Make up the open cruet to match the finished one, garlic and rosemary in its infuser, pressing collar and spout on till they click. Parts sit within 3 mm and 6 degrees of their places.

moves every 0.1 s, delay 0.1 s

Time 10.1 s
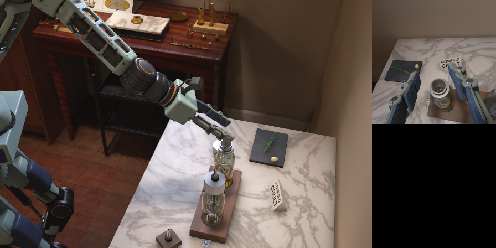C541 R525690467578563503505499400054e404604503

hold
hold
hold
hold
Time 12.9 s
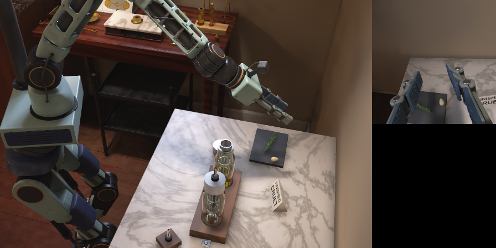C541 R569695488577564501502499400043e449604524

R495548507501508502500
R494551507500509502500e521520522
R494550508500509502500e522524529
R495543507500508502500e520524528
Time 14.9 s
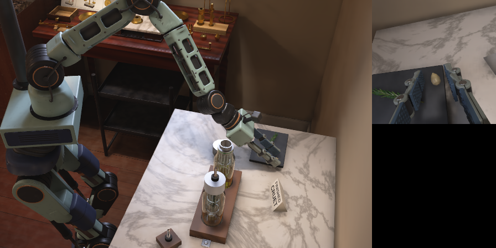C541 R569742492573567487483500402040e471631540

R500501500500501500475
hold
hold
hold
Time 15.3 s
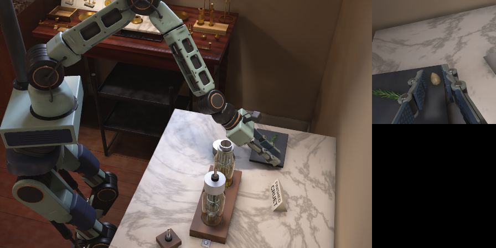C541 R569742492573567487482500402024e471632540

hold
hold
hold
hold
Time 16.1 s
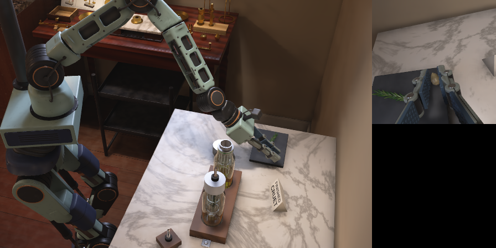C541 R569739492573567487482500402016e470629540

R485461490500499500500
R480457488
R478456487
R477456486500500499500
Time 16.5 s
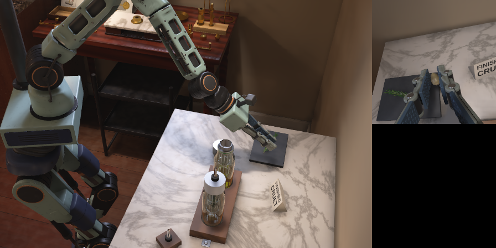C541 R561719487573567487483500402016e457611532

R476459486
R474460484
R470464482500499500500
R467469480
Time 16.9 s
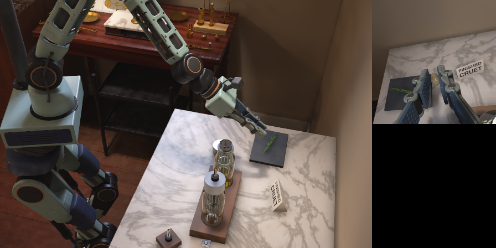C541 R549701481574566487483500401016e439598525

R464476478
R462482476500500500500
R463488476
R468494480
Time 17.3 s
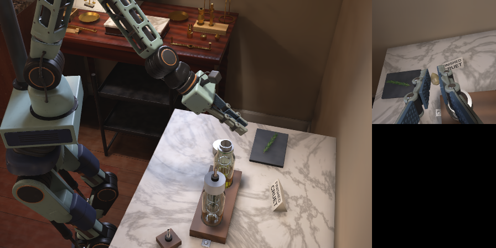C541 R534693472574566487484500401016e427593521

R477498485500500500500
R487500492
R494501496
hold
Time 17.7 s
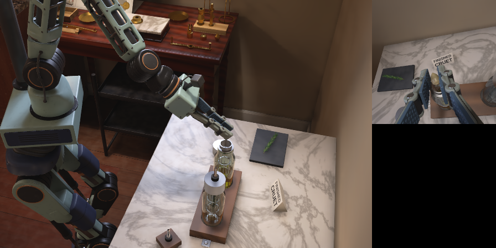C541 R525692467575565488484500401016e420590519

hold
hold
R501506500
R501512500
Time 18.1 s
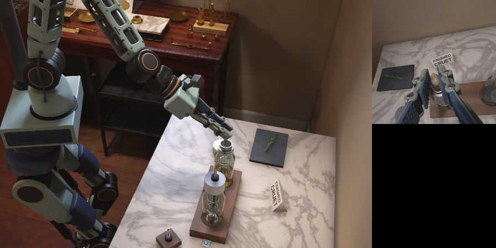C541 R525693467574566488484500401016e421590518

R501515500
R500514499500500500518
R500509499
hold
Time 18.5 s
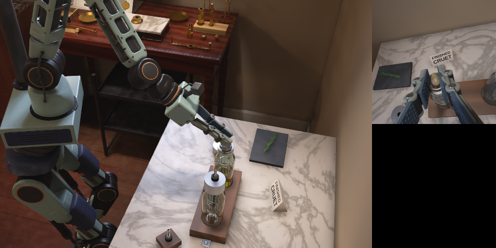C541 R525698467574566488484500401021e425592518

hold
hold
hold
hold
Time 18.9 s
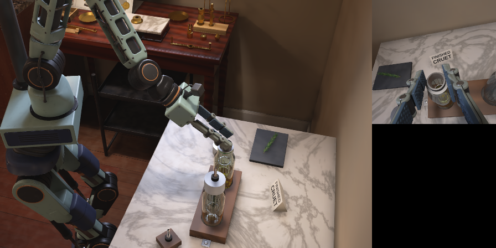C541 R526698467574566488484500401034e426592518

R500495501500500500506
R502490503500498501500
R510491511499494502500
R519495519498490504500
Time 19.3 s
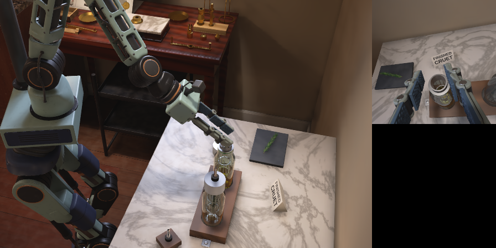C541 R526696468574566489486500401040e424591518

R526499526497486506500e517506507
R528500529497484506500
R528503530497483506500
R526507528496483507500
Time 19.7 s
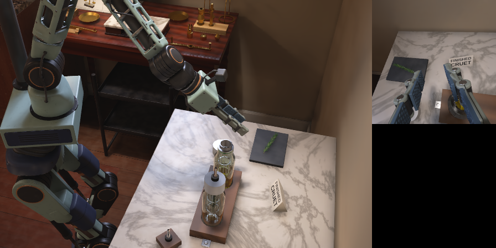C541 R538695479569572502508495400040e430594520

R525511526496483507500
R525515526497483506500
R524518525497483506500
R523520524497484506500
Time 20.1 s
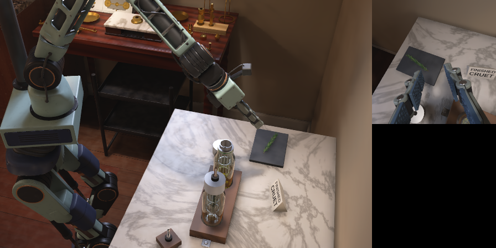C541 R550701490558580515534493406040e443600523

R522521523497484506500
R522523523497483506500
R522525523497483506500
R522526523497483506500
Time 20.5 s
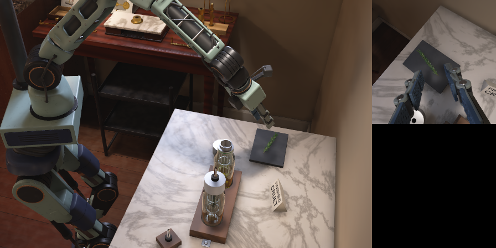C541 R560710500545586524557494418040e457611523

R522526522497483505500
R521527522497483506500
R519526520497485505500
R516521516498488504500
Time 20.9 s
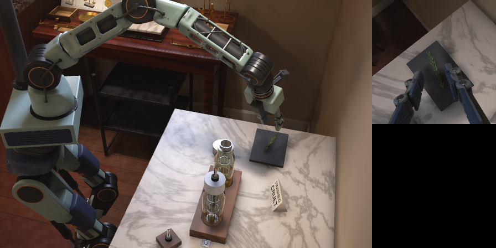C541 R570723510527591530578498437040e474632522

R511515512499491503500
R507510507499495501500
R504504503500498500500
hold
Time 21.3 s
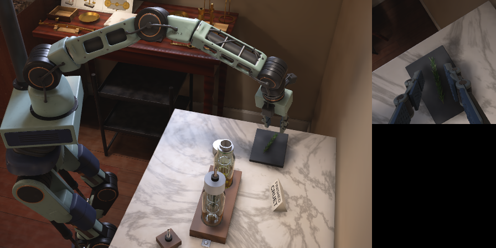C541 R574728514521593531584500445040e478642520

hold
hold
R500504501
R500509502
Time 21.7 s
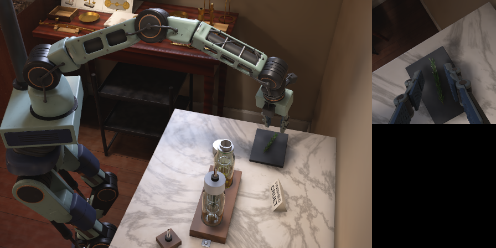C541 R574729514521592532583500445040e478642520

R501517503
R502522504
R501524503
R500521502
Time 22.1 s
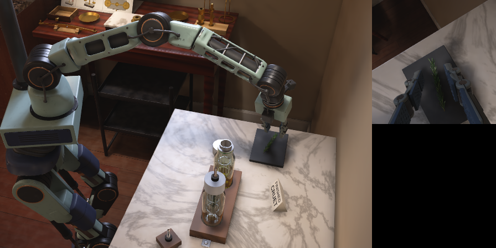C541 R574736515521593532584500445040e480645521

R500516500
R500511500
R500506500
hold
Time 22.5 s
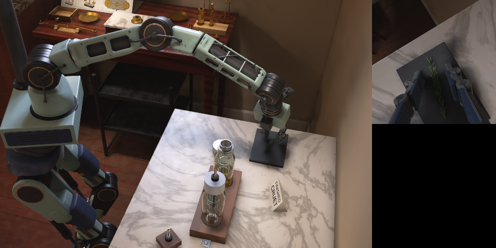C541 R574742515521592532583500445040e481648520

R500502500500500500469
hold
hold
hold
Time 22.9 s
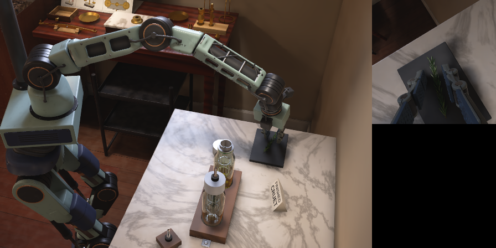C541 R574742516521592532583500445026e481648520

hold
hold
hold
hold
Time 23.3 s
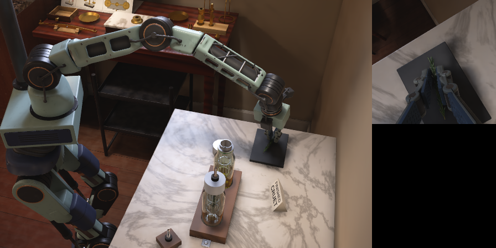C541 R574743515521592532583500445011e481648520

R500495500
R500487499
R496475496503501497500e492479501
R491467491505503494500
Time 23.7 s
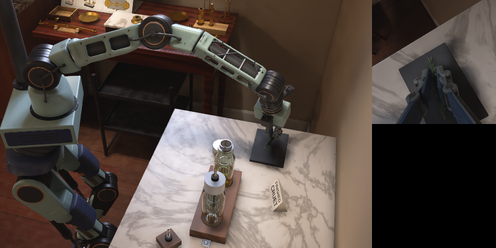C541 R574739515522592532583499445011e480647520

R486463485508505491500
R482463480511506488500
R481466479512506487500
R481466479512506486500
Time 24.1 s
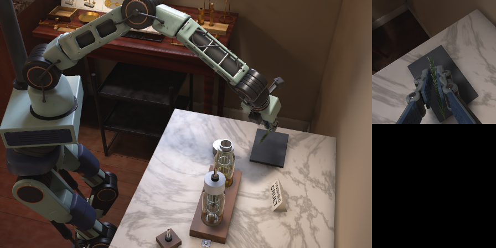C541 R566721507541581542577493437011e468624514

R481467480512506487500
R481467480512506487500
R481467480512506487500
R481468480512506487500
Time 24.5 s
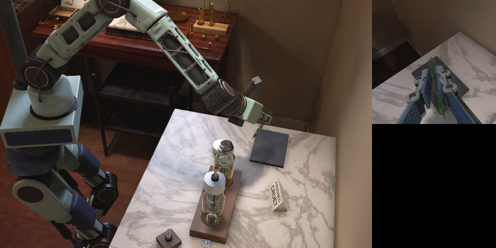C541 R558709500559564549570489429011e458614506

R482468480512505487500
R482469479512505486500e482491486
R481471479512506486500e485493487
R481473479511506487500
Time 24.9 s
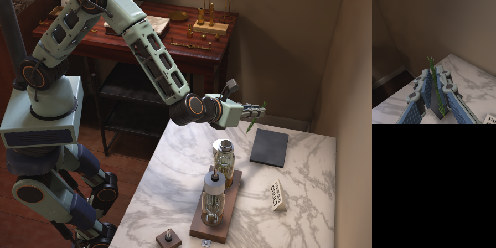C541 R550695491575541551560488421011e448608499

R481474478511506487500
R479476478512506487500
R479479478512505487500
R479482477512505486500
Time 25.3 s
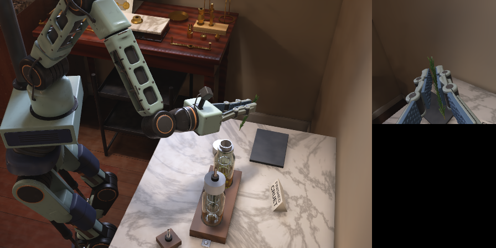C541 R539682481587513547549491413011e441606491

R479487476512506486500
R478492475512506487500
R479498476511505488500
R481504478510505489500
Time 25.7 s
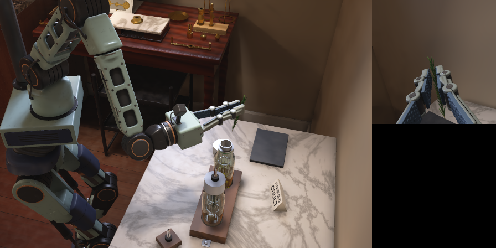C541 R530678470591488539539497408011e441611481

R486506485507503492500
R492506492504502495500
R496504496
R499502499
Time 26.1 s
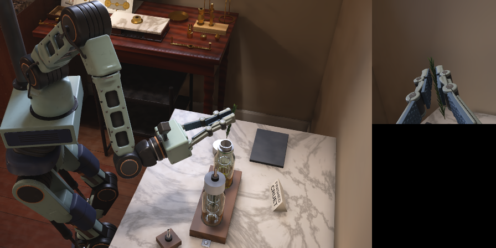C541 R525681466591478534535500406011e442616475

hold
hold
R501505501
R502511501
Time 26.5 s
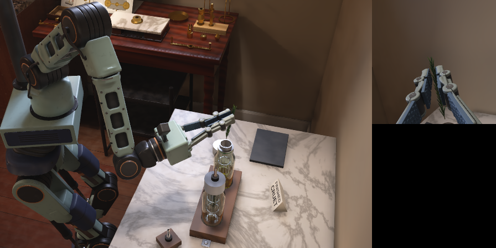C541 R525681466591478534535500406011e442617475

R501519501
R499525500e507518486
R499528500e503521481
R499528499e503521483
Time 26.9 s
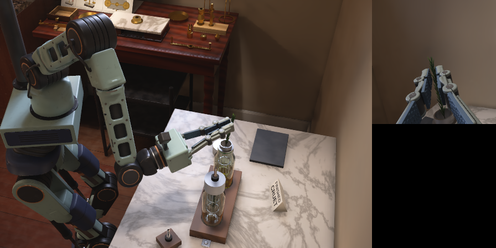C541 R525691466591478535535500406011e445625469

R499522500e502517487
R499515500500500500519e500511490
R499507500e500505495
Re499501498
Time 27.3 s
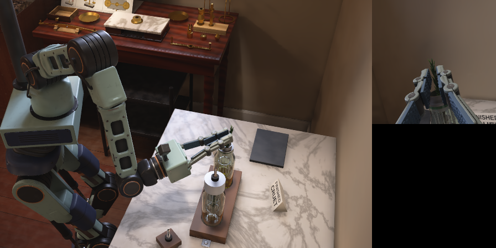C541 R525698466591477534535500406018e445630465

hold
hold
hold
hold
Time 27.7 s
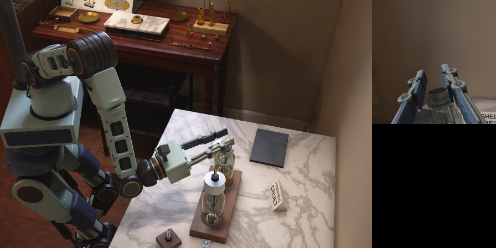C541 R525698466591477534535500406030e445630464

R500494500
R500487502499500501540
R499479510498501506540
R499473521496500510540
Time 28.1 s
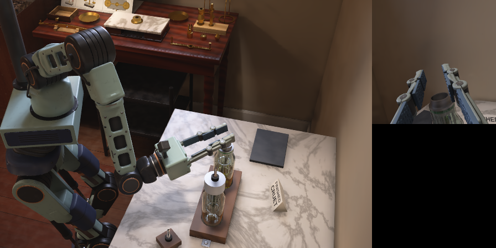C541 R525693468592481534535500406044e443623468

R498475533494500514540
R499484541493500516500
R498497544493500517500
R498510542493500518500
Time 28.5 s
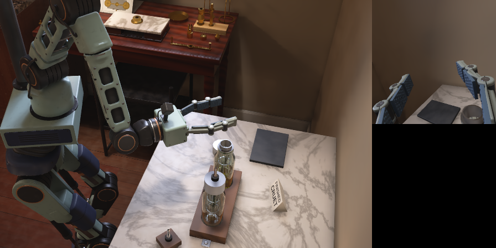C541 R525686484594506535535500406084e434603489

R498523533493500518500
R498533525493499517500
R499540519494499517500
R499543516493500517500
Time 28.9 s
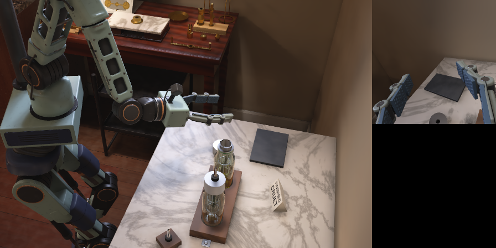C541 R524697495589530533535500406084e430598498

R499547514493500517500
R499548512493500517500
R499545509494500516500
R499540508494500514500
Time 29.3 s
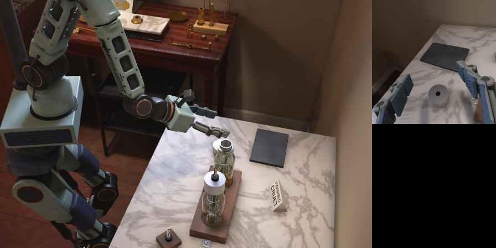C541 R524720501577557529535501406084e438600501

R499529506495500510500
R499517503497500506500
R499507501
hold
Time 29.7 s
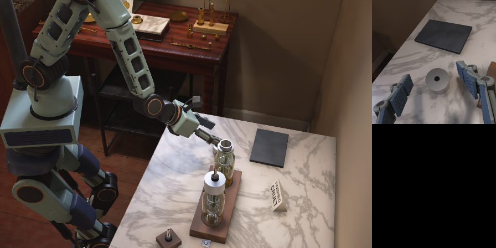C541 R523729503571566526535500406084e442602502

R500500500
hold
R500501500
R502504501
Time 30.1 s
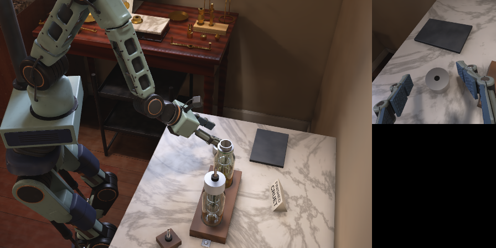C541 R523729503571566526535500406084e442603502

R504508502
R508516503
R509522504
R508523504
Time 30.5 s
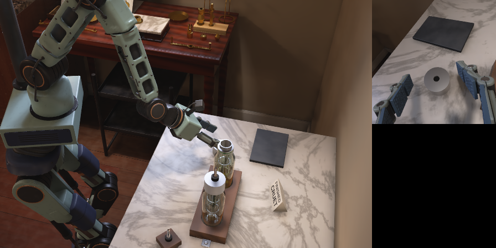C541 R526734504571566527535500406084e446605501

R504522502
R501517500
R500511500
R500506500
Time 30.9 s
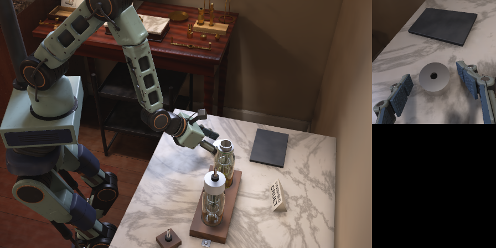C541 R527742505571566527535500406084e453612500

R500502500
hold
R500499500500500500460
R500500500
